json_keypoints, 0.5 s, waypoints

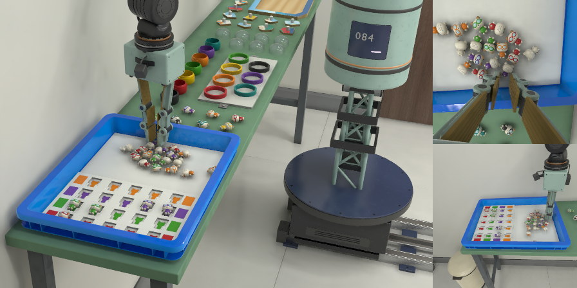R 858 -450 41, -1 0 -100, -20 -98 0, 21. Camera 2162 66 847, -83 -23 -51, -28 96 3
{"arm": {"points": [858.4, -450.5, 161.2, 861.7, -430.2, 41.2, 853.3, -470.4, 41.2]}}

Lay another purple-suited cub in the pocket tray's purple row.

{"arm": {"points": [858.6, -450.3, 155.5, 861.1, -434.4, 35.5, 854.6, -465.9, 35.5]}}
